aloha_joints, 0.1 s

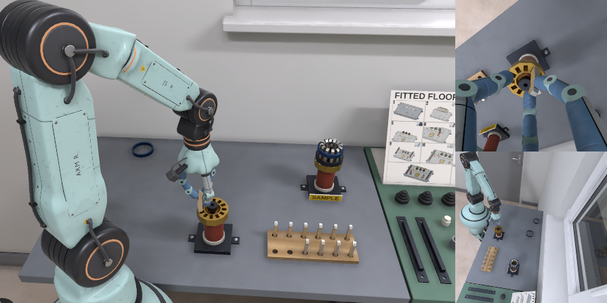R joints 36 -2 135 2 45 -66, 242 -180 1061, -3 -1 -100, 88 47 -3, 25, tips 0 -34 147, 13 5 149, -12 4 149. Torso joints 314. Base. Camera -472 -295 1755, 78 5 -62, 6 -100 -1
[0.628, -0.043, 2.351, 0.036, 0.783, -1.146, 0.17, 0.000, -0.034, 0.147, 0.013, 0.005, 0.149, -0.012, 0.004, 0.149, 0.314, 0.000, 0.000, 0.000]

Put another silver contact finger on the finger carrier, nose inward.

[0.641, -0.020, 2.336, 0.048, 0.784, -1.204, 0.07, 0.000, -0.034, 0.147, 0.005, 0.004, 0.146, -0.005, 0.004, 0.146, 0.314, 0.000, 0.000, 0.000]
